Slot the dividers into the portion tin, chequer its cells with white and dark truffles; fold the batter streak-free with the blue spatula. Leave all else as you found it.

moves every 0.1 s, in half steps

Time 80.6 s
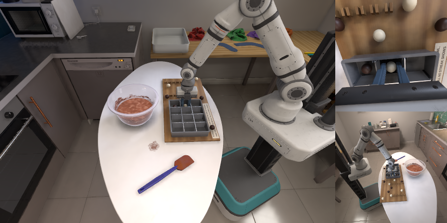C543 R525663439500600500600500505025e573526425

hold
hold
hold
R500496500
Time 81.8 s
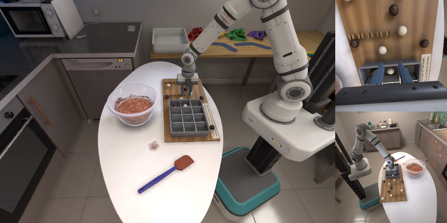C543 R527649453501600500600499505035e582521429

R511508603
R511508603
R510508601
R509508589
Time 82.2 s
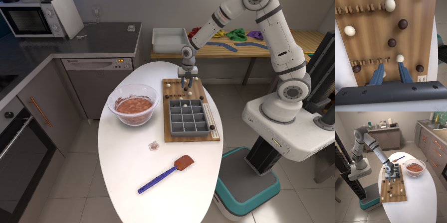C543 R529651474501600500600499505035e582525440

R508506567
R505504544
R502500521
hold
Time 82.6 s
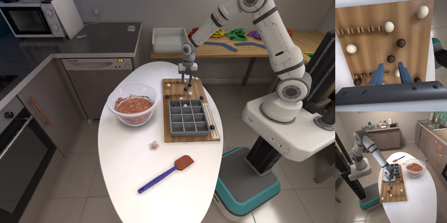C543 R530652484501600500600499505035e582527446

hold
hold
R501514498499500502500
R501530498
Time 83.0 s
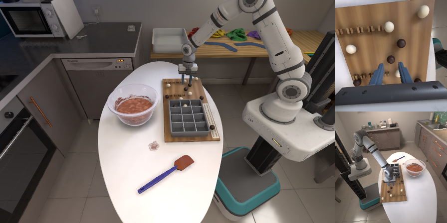C543 R530654484500600500600500505035e582528446

R501550498
R498558499
R498548499
R500530500
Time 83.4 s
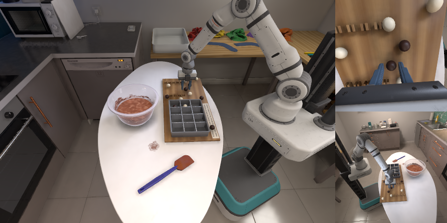C543 R530664484500600500600500505035e577533449

hold
hold
R500500500
R500500500500500500497
hold
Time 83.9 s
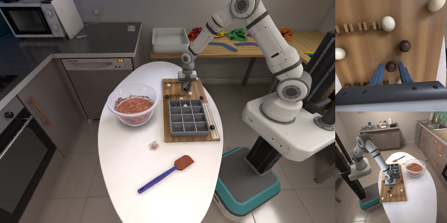C543 R530665484500600500600500505035e577534450

hold
R500500500500500500497
hold
R500500500500500500497
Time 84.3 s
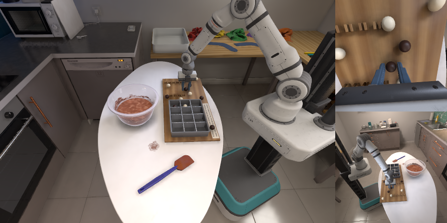C543 R530665484500600500600500505027e577534450

hold
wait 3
R500486500
R500468500
R501440498
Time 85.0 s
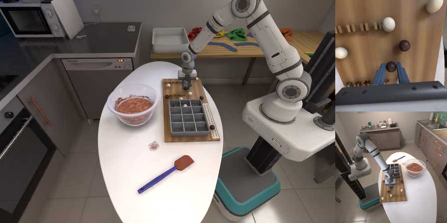C543 R530662484500600500600500505027e578532449

R502424490
R510434458
R518462425
R523488403500500500500
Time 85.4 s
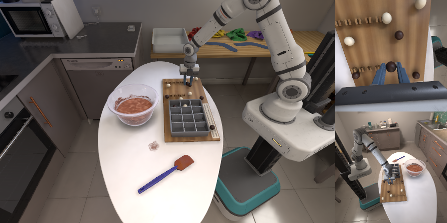C543 R532650476500600500600500505027e584523441

R524500397
R525506395
R524508397
R524508401
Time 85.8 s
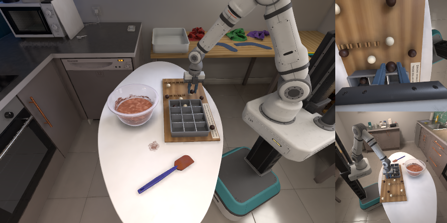C543 R537651455500600500600500505027e587518430

R523506409
R517504431
R510504457
R504502480
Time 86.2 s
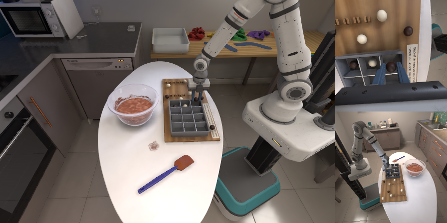C543 R540652440500600500600500505027e588515423

R501500494
hold
hold
R500512500
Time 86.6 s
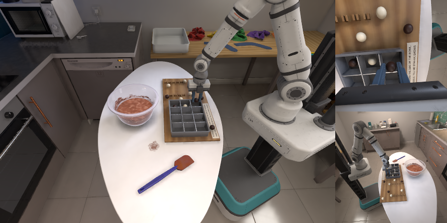C543 R540652439500600500600500505027e588515423

R500526500
R500544500
R500550500
R500542500
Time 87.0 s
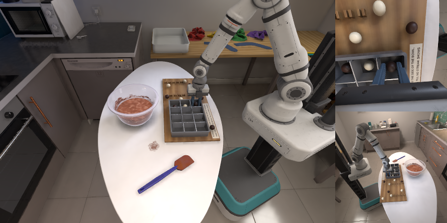C543 R540661439500600500600500505027e582519425

R500524500
R500510500
R502502501500500500505
hold
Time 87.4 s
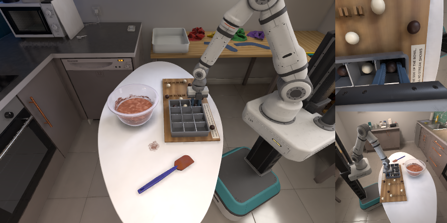C543 R540663439500600500600500505030e580521426

R500500500
hold
R500498500
R500484500
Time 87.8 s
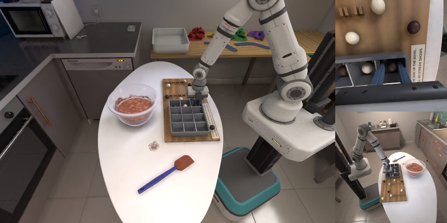C543 R540663439500600500600500505032e580521426

R501466503
R501438512
R504422526500500500504
R508442560
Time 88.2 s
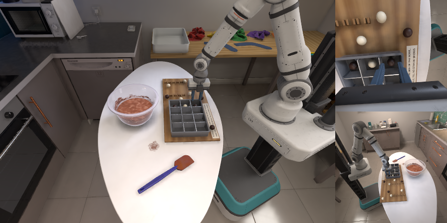C543 R541650443500600500600500505032e588516424

R513476593
R515500614
R517506615
R518506613
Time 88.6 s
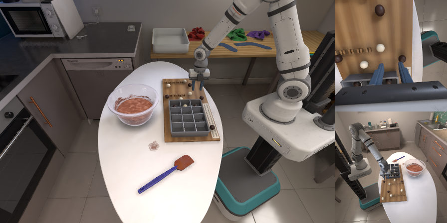C543 R544649465500600499600500504036e591516434

R517506615
R516506617
R517506615
R515506614
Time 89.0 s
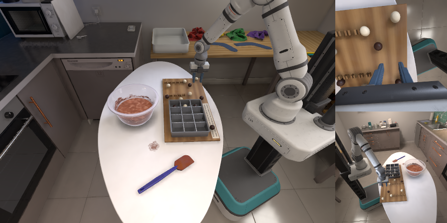C543 R548650489500600499600500505036e592521446

R515506614
R517506610
R516506601
R512504577
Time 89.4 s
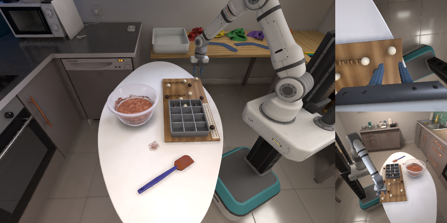C543 R551652511500600500600500505036e593528458

R506502551
R502500525
hold
hold
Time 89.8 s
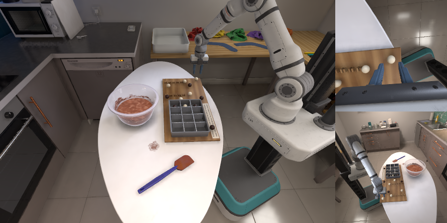C543 R552652516500600500600500505036e593531462

hold
hold
R501514498
R501530498
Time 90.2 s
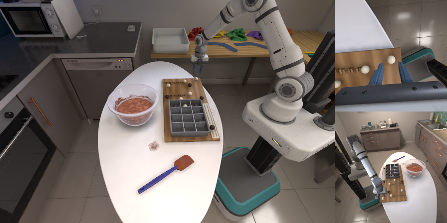C543 R552654516500600500600500505036e593531462

R501550498
R499558497
R499548497
R500528500
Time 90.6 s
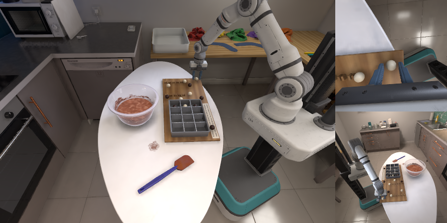C543 R551664515500600500600500505036e590536466

R500510500
R500504500
hold
R500500500500500500497
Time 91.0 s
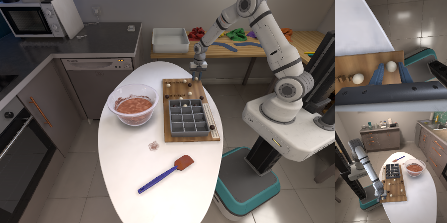C543 R551665515500600500600500505036e589537466

R500498500500500500496
hold
R500500500500500500497
hold
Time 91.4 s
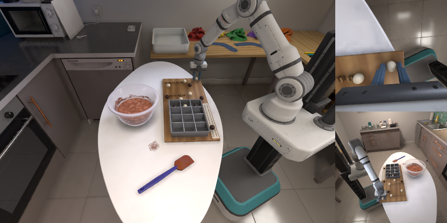C543 R551664515500600500600500505029e589537466

R500500500500500500497
hold
hold
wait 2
R500486500
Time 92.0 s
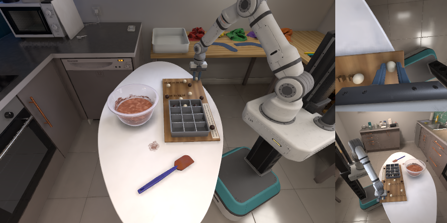C543 R551664515500600500600500505026e589537466

R500468500
R501440498
R499422488
R495434456
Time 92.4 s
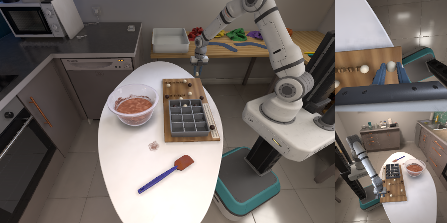C543 R551652514500600500600500504026e593531462

R491460422
R488486398
R488498394
R489504392
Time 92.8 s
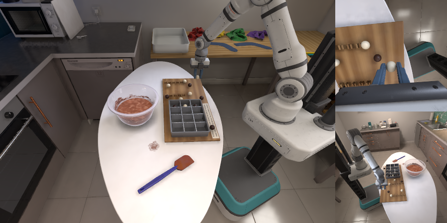C543 R549649493500600500600500505026e593523450

R487504391
R487502391
R489502392
R489504392
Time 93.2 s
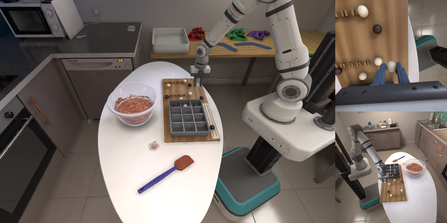C543 R546650471500600501600500505026e592518439

R489504392
R488504394
R489502392
R487504391
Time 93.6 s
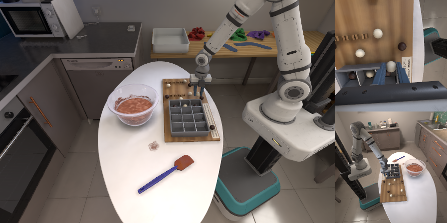C543 R544651449500600500600500505026e591515428

R488504394
R488504398
R489502406
R492502429
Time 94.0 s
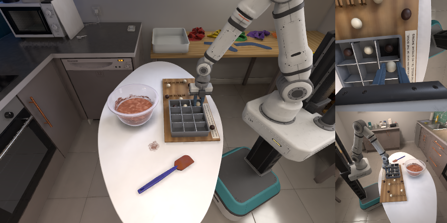C543 R542651428500600500600500505026e589514418

R494502454
R496500479
hold
hold
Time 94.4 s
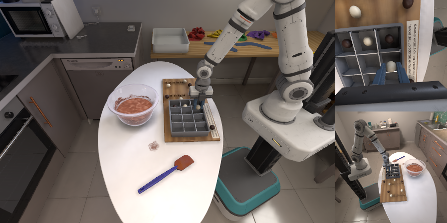C543 R541652424500600500600500505026e589514415

hold
hold
R499512502
R499526502
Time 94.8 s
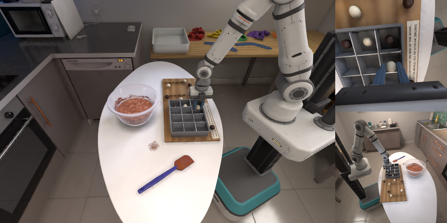C543 R541653424500600500600500505026e588514415

R499544502501500498500
R502550501
R502542501
R500526500
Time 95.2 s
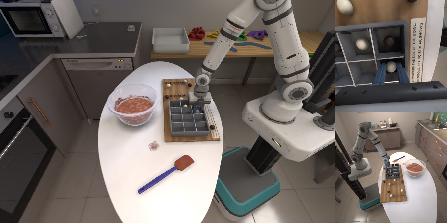C543 R541662425501600500600499505026e580519417

R500510500
R500502500500500500505
hold
hold
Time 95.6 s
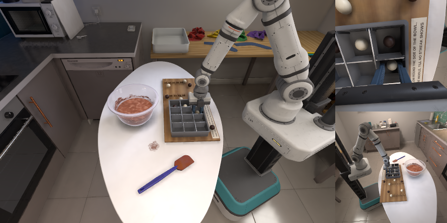C543 R541663425501600500600499505031e579520417

hold
R500498500
R500486500
R500468500
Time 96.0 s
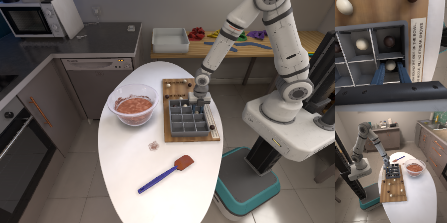C543 R541661425501600500600499505031e580520417

R499442506
R500424520500500500504
R497442556
R496474588
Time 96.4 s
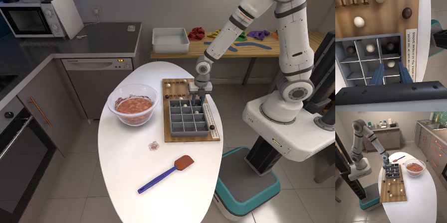C543 R541649432500600500600500505035e590513417

R494498607500500500500
R495504609
R497504610
R496506612
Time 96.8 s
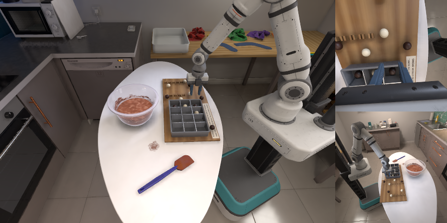C543 R540649455500600500600500505035e589516428

R495506611
R495506609
R495506609
R495506609
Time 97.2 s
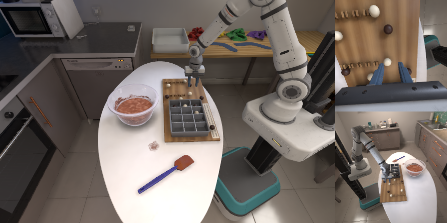C543 R539651477500600500600500505035e588521440

R495506605
R495506596
R496504573
R499502548
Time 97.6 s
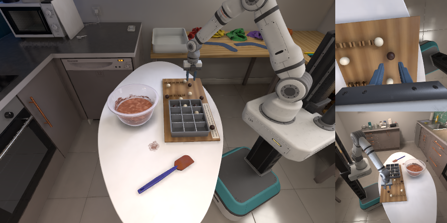C543 R538652495500600500600500505035e586527451

R499500522
hold
R500500500
hold
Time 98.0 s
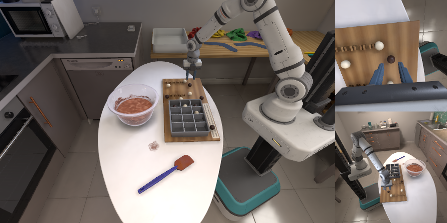C543 R538652497500600500600500505035e586528452

hold
hold
R498514499
R499530497
R499548497497500501500
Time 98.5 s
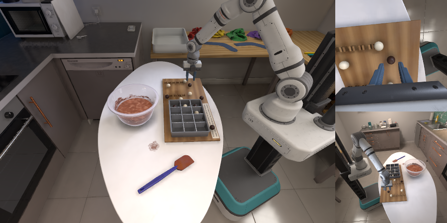C543 R538655497500600500600500505035e585529453

R501556498
R500548500
R500530500
R500512500
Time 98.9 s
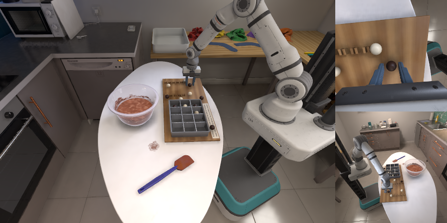C543 R538664496500600499600500505035e582534456

hold
hold
R500498500500500500497
R500498500500500500496
R500500500
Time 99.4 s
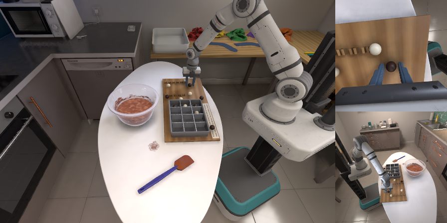C543 R538664496500600499600500505031e582535456

R500500500500500500497
hold
R500500500500500500497
R500500500
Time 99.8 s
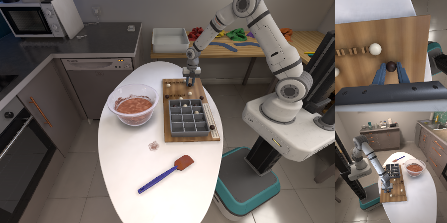C543 R538664496500600499600500505026e582535457

hold
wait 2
R500484500
R500466500
R500436496
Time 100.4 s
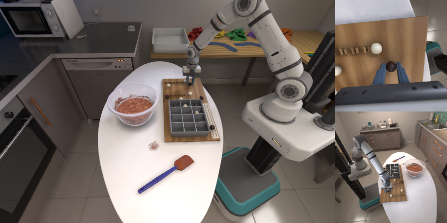C543 R538661496500600499600500505025e583533455

R498418484
R491434450
R485466415
R481492393
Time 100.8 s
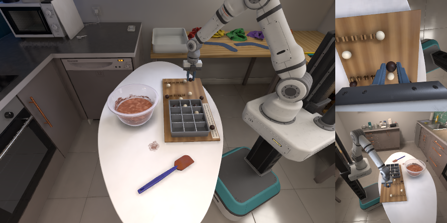C543 R536649487500600500600500505025e587524446

R481500389
R482504387500500500500
R482504387
R482506387
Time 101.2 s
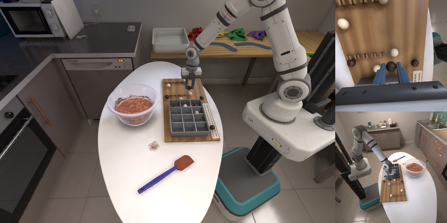C543 R533649464500600500600500505025e585520434

R481504389
R481504389
R481504389
R481504393
